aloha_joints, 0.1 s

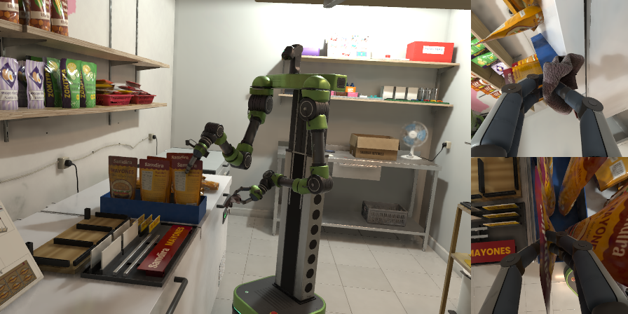R joints -26 27 103 -4 -82 144, 651 -21 1094, 36 -31 -88, -65 -76 0, 0, tips 0 -9 147, 12 1 146, -12 4 147. L joints -83 -18 107 -49 -89 50, 327 -67 915, 94 -31 -14, 4 51 -86, 0, tips 0 11 145, 12 -7 147, -12 -5 147. Torso joints 680. Base. Camera 1457 1576 1477, -55 -82 -17, -83 55 6
[-1.448, -0.322, 1.866, -0.854, -1.556, 0.877, 0.00, 0.000, 0.011, 0.145, 0.012, -0.007, 0.147, -0.012, -0.005, 0.147, -0.452, 0.467, 1.791, -0.075, -1.430, 2.521, 0.00, 0.000, -0.009, 0.147, 0.012, 0.001, 0.146, -0.012, 0.004, 0.147, 0.680, 0.000, 0.000, 0.000]

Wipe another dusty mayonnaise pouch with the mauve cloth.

[-1.450, -0.322, 1.865, -0.854, -1.558, 0.878, 0.00, 0.000, -0.010, 0.134, 0.012, 0.013, 0.137, -0.012, 0.013, 0.138, -0.453, 0.448, 1.791, -0.075, -1.409, 2.523, 0.00, 0.000, 0.015, 0.134, 0.012, -0.015, 0.138, -0.012, -0.013, 0.138, 0.681, 0.000, 0.000, 0.000]
